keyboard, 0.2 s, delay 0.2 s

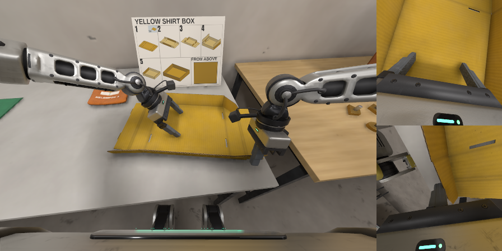R 198 358 152, -3 93 -37, 8 37 93, 0. L -39 382 323, 61 79 -3, -6 0 -100, 110. Base. Head 0 52. Camera 401, 0 78 62, 100 0 0

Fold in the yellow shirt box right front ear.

R> a13 r4 w22 i4
